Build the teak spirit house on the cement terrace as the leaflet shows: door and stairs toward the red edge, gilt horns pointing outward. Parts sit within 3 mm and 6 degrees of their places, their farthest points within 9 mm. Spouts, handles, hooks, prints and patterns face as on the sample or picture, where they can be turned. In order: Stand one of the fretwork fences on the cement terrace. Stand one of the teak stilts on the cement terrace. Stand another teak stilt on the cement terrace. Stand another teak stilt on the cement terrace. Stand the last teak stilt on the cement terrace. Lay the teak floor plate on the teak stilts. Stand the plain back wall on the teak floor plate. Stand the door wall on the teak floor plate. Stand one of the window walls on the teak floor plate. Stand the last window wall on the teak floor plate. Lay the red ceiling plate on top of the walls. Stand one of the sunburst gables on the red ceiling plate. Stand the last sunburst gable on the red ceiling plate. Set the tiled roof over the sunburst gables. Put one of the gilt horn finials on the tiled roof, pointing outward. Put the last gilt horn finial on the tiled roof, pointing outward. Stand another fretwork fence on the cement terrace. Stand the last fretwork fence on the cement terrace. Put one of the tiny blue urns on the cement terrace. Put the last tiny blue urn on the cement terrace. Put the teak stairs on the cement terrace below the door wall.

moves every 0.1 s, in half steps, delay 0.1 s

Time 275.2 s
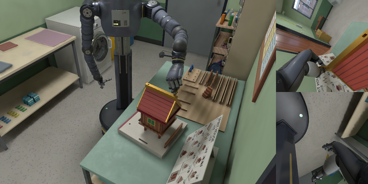C538 R428814691566539564434571525096t515488623i521606624m504606625r487607622l472604602e402698644 L547660458526592471558509581000t515461625i516445626m506455563r490457556l478459551e567632566

hold
hold
L500506500503500500500t503487496i502512496
L500508500
L500512497501500499500
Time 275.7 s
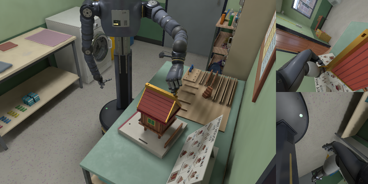C538 R428814691566539564434571525096t515488623i521606624m504606625r487607622l472604602e402698644 L547661458526593472558508581000t515460625i516445626m506455563r490457556l478459551e566632565

L500516497503498497500
L500516500
L501514499
L501514499
hold
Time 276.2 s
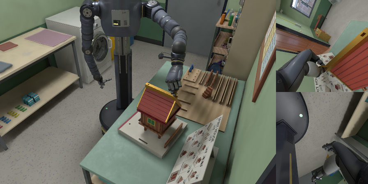C538 R428814691566539564434571525096t515488623i521606624m504606625r487607622l472604602e402698644 L547662458527592473557507582000t514460625i516445626m506455563r490457556l478459551e565632565

L501510499503500500500
L501508499
hold
L501508499
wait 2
L501506499t502494498i501506498
Lt500499500i500500501
L500504500t500502500i500499500
L500500500t500503500i500498499
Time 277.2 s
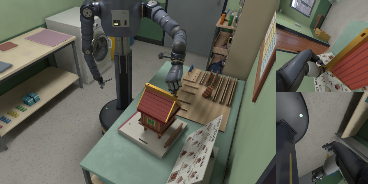C538 R428814691566539564434571525096t515488623i521606624m504606625r487607622l472604602e402698644 L547662458527593474557506582000t514460625i516443626m506455563r490457556l478459551e565632565

L501484499t500504500i499497499
L500464500t501508500i499491499m500500502r500501502l500501501
L499434501t501509500i499489499m500501505r501503503l501503503
L493416501499502501500i500494499m500501504r500501505l501502505
L473434500494508508500m500501507r500501503
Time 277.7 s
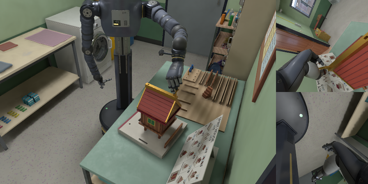C538 R428814691566539564434571525096t515488623i521606624m504606625r487607622l472604602e402698644 L547655458527593474557506582008t515469625i515436626m506456565r490458557l478460552e565628564

L448466499488516514500i500501500r499499505
L434496499484520518500m500500505r500501505l500499503
L426512500482522522500r500501505
L424518500481522523500m500500502l500500502
L421518499481522523500l500500501
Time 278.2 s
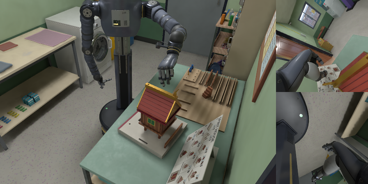C538 R428814691566539564434571525096t515488623i521606624m504606625r487607622l472604602e402698644 L532647457510592461566523571012t515472625i515434625m507457573r490460565l478460558e565631564

L422514504481522523500l500500501
L430508507478520523500l501500501
L450502508476512524500
L467498509478506529500
L477494510476502530500
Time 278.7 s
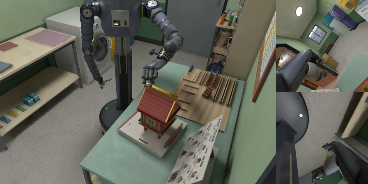C538 R428814691566539564434571525096t515488623i521606624m504606625r487607622l472604602e402698644 L512649457482581444569551551011t515472625i515434625m507457574r490460566l479461559e563644567

L481494512476502530500
L485494514478502529500
L492496512478498529500
L505494514480490529500
L518494516483482526500
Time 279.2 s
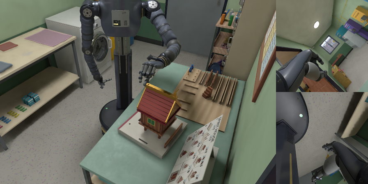C538 R428814691566539564434571525096t515488623i521606624m504606625r487607622l472604602e402698644 L507647460462559429552577536011t515472625i515434625m507457574r490460566l479461559e562659574

L526496517485480528500
L532498517485480528500
L536502516486478526500
L543506517488476525500
L561514525493472522500
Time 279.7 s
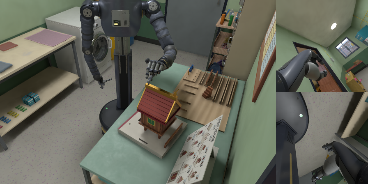C538 R428814691566539564434571525096t515488623i521606624m504606625r487607622l472604602e402698644 L513645464463539416526591531011t515472625i515434625m507457574r490460566l479461559e558673584

L578520532499470520500
L586524535501468518500
L585530533501468518500
L578534532501468518500
L574534533503468519500
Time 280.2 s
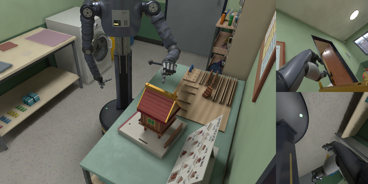C538 R428814691566539564434571525096t515488623i521606624m504606625r487607622l472604602e402698644 L536651472483530406496595531011t515472625i515434625m507457574r490460566l479461559e568678598

L575538540506468516500
L580544549511470512500
L580550554514472512500e529506555
L577550554515472511500
L573550553514470509500
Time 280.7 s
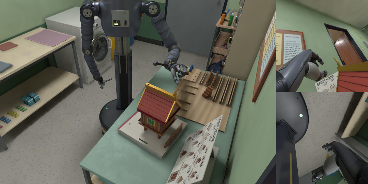C538 R428814691566539564434571525096t515488623i521606624m504606625r487607622l472604602e402698643 L558662484506537407473590534011t515472625i515434625m507457574r490460566l479461559e573682612

L571550554514470509500
L568550560515472511500e516502550
L567550564518474511500
L561550569519476509500
L555550575521478508500
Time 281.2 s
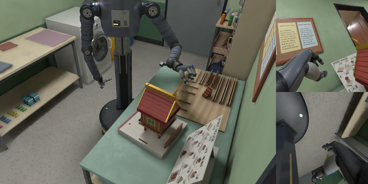C538 R428814691566539564434571525096t515488623i521606624m504606625r487607622l472604602e401698643 L578677500525551418455581537011t515472625i515434625m507457574r490460566l479461559e577683626

L551548576522478507500e520486557
L549548577522478507500e520484555
L550550579522478507500e516486553
L550550579521480508500e513486553
L545544581522480507500e513480553
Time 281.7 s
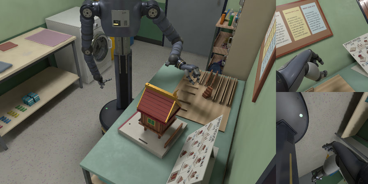C538 R428814691566539564434571525096t515488623i521606624m504606625r487607622l472604602e402698643 L593692522535568436442569542011t515472625i515434625m507457574r490460566l479461559e582680642

L539542587525480507500e513476553
L533536592527484508500e515472554
L527532595527486508500e516470559
L523532596527486508500e512466557
L523530596528486507500e509464554
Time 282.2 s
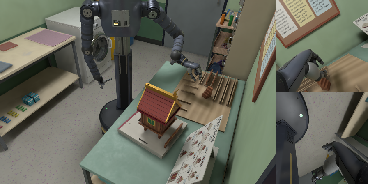C538 R428814691566539564434571525096t515488623i521606624m504606625r487607622l472604602e401698643 L604703548538583460430554546011t515472625i515434625m507457574r490460566l479461559e586673658

L524530597528486507500e506464554
L523530599527486508500e503464554
L516522600528488510500e502460552
L507514602531490510500e501456554
L503506603532492508500e498452554
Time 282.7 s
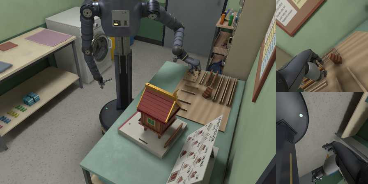C538 R428814691566539564434571525096t515488623i521606624m504606625r487607622l472604602e402698643 L609711576534593487420536549011t515472625i515434625m507457574r490460566l479461559e587663673

L498502605531494510500e479464560
L498500605531494510500e450490567
L497502603531494510500e431512566
L498518592527494508500e423526552
L497536573522496507500e421538535
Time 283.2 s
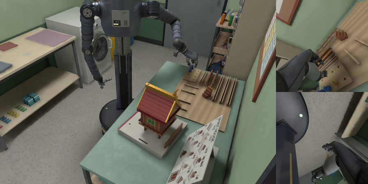C538 R428814691566539564434571525096t515488623i521606624m504606625r487607622l472604602e401698643 L609713606525595517415514551011t515472625i515434625m507457574r490460566l479461559e578656691

L498542542514498503500e436540516
L499536517e463526504
L500522503e487512498
hold
hold
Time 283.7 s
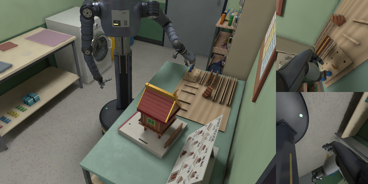C538 R428814691566539564434571525096t515488623i521606624m504606625r487607622l472604602e401698643 L608721617522594527414506551011t515472625i515434625m507457574r490460566l479461559e564664696

hold
L497508497
L496520496499500501500
L496534496
L497544497
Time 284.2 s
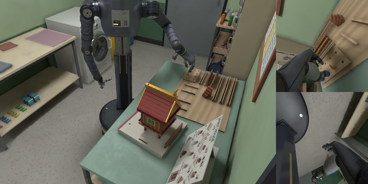C538 R428814691566539564434571525096t515488623i521606624m504606625r487607622l472604602e401698643 L608723616522594527414506550011t515472625i515434625m507457574r490460566l479461559e564665695

L499548499
L499546501
L499538501
L500526500e500504494
L500512500
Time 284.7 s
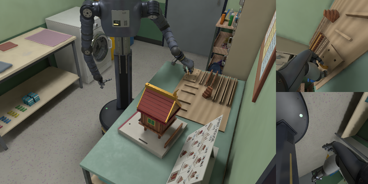C538 R428814691566539564434571525096t515488623i521606624m504606625r487607622l472604602e401698643 L607736616522594527414505550011t515472625i515434625m507457574r490460566l479461559e560670693

hold
L500500500
hold
Lt500495500i500504500
Lt500494500
Lt500494500i500505500
Lt500494500i500505500
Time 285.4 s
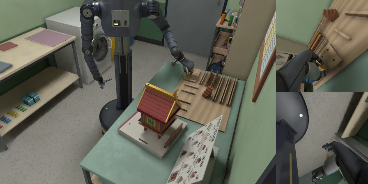C538 R428814691566539564434571525096t515488623i521606624m504606625r487607622l472604602e402698643 L607737616522594527414506550007t515469625i515437625m507457574r490460566l479461559e561670692

Lt500495500i500505500
Lt500495500i501505500
Lt500494500i501505500
Lt500494500i501505500
Lt500496499i500503499
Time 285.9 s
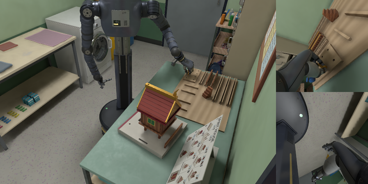C538 R428814691566539564434571525096t515488623i521606624m504606625r487607622l472604602e402698643 L607737616522594527414506550000t515462625i516443626m507457574r490460566l479461559e561670692

Lt501493497i501508497m500500498r500500498l500500499
Lt502489495i502512495m500500497r500500497l500500497
Lt502488495m500500497
Lt501487496i502512496m500500497r500500497l501500497
Lt501487496m500500497r500500497
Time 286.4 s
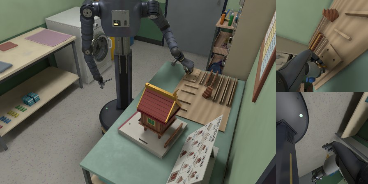C538 R428814691566539564434571525096t515488623i521606624m504606625r487607622l472604602e402698643 L607737616522594527414506550000t515461624i516445625m507457571r490460564l479460557e561670692

Lm500500497l501499498
Lm500500497r500500497l500500498
hold
Lm500500497r500499497l500500498
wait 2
L500498500m500499498r500499498l500499499
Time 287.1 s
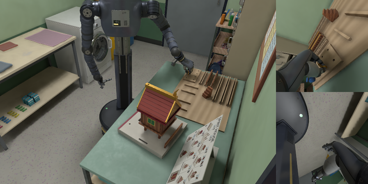C538 R428814691566539564434571525096t515488623i521606624m504606625r487607622l472604602e402698643 L607737616522594527414506550000t515460625i516444626m507457565r490459558l479460553e561670692

L500484500
L499468496
L489452483500504506500m500499499r499499499l500499499
L477444464501506510500
L466466436501510516500e540512463
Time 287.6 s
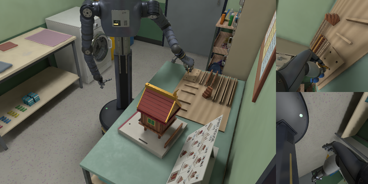C538 R428814691566539564434571525096t515488623i521606624m504606625r487607622l472604602e402698643 L606729613520595526415503552000t515460625i516444626m507455563r490458556l478458551e562668693

L453494413499514520500e544528441
L447506404501518521500
L447504404501518521500
L446500406498520518500
L446494406496522517500
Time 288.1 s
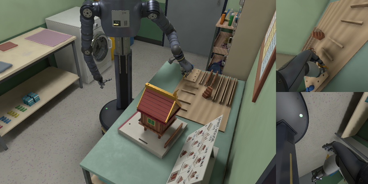C538 R428814691566539564434571525096t515488623i521606624m504606625r487607622l472604602e401699643 L592727590506597524424489564000t515460625i516444626m507455563r490458556l478458551e572675677

L446492406498522515500
L446490406497522514500
L446486406495524513500e513516420
L446480409495526513500
L447472410494526511500
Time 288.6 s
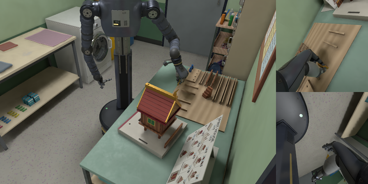C538 R428814691566539564434571525096t515488623i521606624m504606625r487607622l472604602e401698643 L577724564499598521442482579000t515460625i516444626m507455563r490458556l478458551e577682655

L446466411493526510500t503487496r500499500
L446464411494526508500
L446464411494526508500
L447458413491528505500
L447452418491530502500
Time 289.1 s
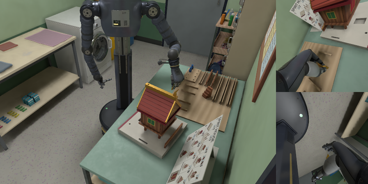C538 R428814691566539564434571525096t515488623i521606624m504606625r487607622l472604602e402698643 L563716541496598518463482591000t515460625i516444626m507455563r490457556l478458551e576685631

L447446421493530501500
L448444423492530500500
L448442426490530501500
L448438426490530501500
L448434428490530498500
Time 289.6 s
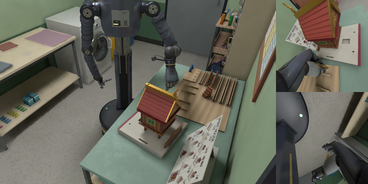C538 R428814691566539564434571525096t515488623i521606624m504606625r487607622l472604602e402698643 L548699517500599510493490599000t515460625i516444626m507455563r490457556l478458551e572681608

L448430434489530494500
L449426438488530492500
L450424443488532492500
L451422444488532492500
L450420446489532491500
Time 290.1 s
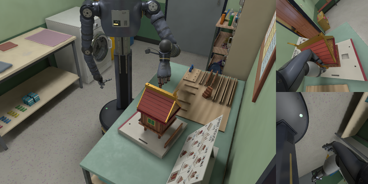C538 R428814691566539564434571525096t515488623i521606624m504606625r487607622l472604602e402698643 L535682501507600500520498598000t515460625i516444626m507455563r490457556l478458551e566672588

L451422453489532488500
L452422460486530485500
L456422464485530484500
L457426468485530484500
L462448473486528485500
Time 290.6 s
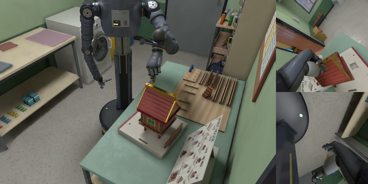C538 R428814691566539564434571525096t515488623i521606624m504606625r487607622l472604602e402698643 L521658487519597484551505586000t515460625i516444626m507455563r490457556l478458551e559658572

L467474476489524488500
L481504485493514493500
L492522494
L499520499
hold
